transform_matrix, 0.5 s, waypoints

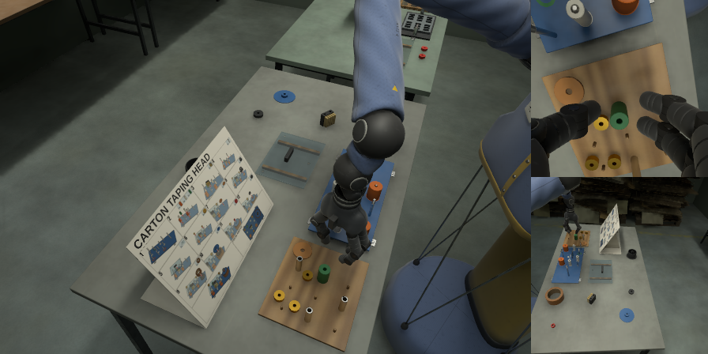R 623 233 119, -2 0 -100, -78 62 1, 40, tips 0 -32 176, 15 31 178, -15 31 178. Base. Camera 760 756 903, 5 -69 -73, -100 -8 0
matrix: -0.621 -0.784 -0.020 0.623 -0.784 0.621 -0.003 0.233 0.015 0.014 -1.000 0.119; gripper: 0.040; thumb: 0.000 -0.032 0.176; index: 0.015 0.031 0.178; middle: -0.015 0.031 0.178
base: 0.000 0.000 0.000

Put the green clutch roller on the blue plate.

matrix: -0.621 -0.784 -0.011 0.648 -0.784 0.621 0.003 0.265 0.005 0.010 -1.000 0.108; gripper: 0.041; thumb: 0.000 -0.033 0.176; middle: -0.015 0.030 0.178
